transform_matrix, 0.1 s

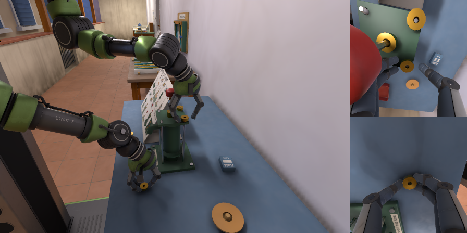R 365 -132 738, 0 1 -100, -100 1 0, 17, tips 0 -17 144, 12 18 146, -12 16 146. L 529 -36 948, 0 0 -100, 100 7 0, 41, tips 0 30 146, 12 -29 147, -12 -29 147. Base. Camera 378 -580 1259, 18 86 -49, 98 -20 1
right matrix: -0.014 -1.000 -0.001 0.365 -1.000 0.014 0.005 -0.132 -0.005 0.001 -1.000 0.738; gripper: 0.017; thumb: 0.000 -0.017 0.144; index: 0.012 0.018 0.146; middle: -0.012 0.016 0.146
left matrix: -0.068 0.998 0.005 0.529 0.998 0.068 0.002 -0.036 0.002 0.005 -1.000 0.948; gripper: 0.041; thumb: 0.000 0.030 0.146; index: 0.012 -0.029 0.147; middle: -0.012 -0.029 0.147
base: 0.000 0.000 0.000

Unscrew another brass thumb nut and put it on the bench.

right matrix: -0.014 -1.000 -0.002 0.366 -1.000 0.014 0.005 -0.132 -0.005 0.002 -1.000 0.738; gripper: 0.003; thumb: 0.000 0.007 0.132; index: 0.012 -0.006 0.135; middle: -0.012 -0.006 0.136
left matrix: -0.068 0.998 0.004 0.528 0.998 0.068 0.003 -0.036 0.002 0.004 -1.000 0.948; gripper: 0.039; thumb: 0.000 0.027 0.146; index: 0.012 -0.027 0.147; middle: -0.012 -0.027 0.147
